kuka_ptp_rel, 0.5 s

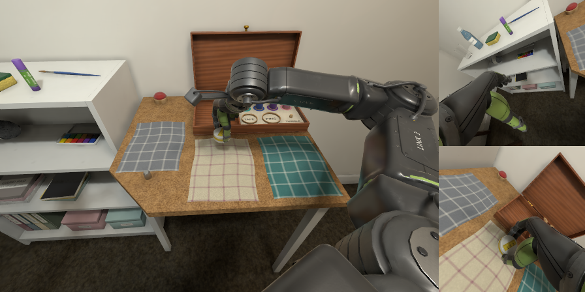R joints 95 66 -81 125 -117 89 -108, 454 -275 82, 0 0 -100, 97 -26 0, 41, tips 15 17 124, 24 74 125, 6 73 126, -10 43 56, -22 42 51. L joints 91 53 -58 107 71 -98 47, 499 250 185, 0 0 -100, -100 0 0, 96, tips 15 12 123, 21 -106 124, 4 -106 125, -13 -107 122, -28 -104 102. Torso joints 234. Base. Head -31 43. Camera 92 -43 428, 62 -38 -68, -52 -85 0

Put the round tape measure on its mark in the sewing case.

R: PTP_REL {A1 -0.60, A2 3.54, A3 0.59, A4 -10.52, A5 -2.44, A6 2.11, A7 0.38}
R: GRIP(27.0)
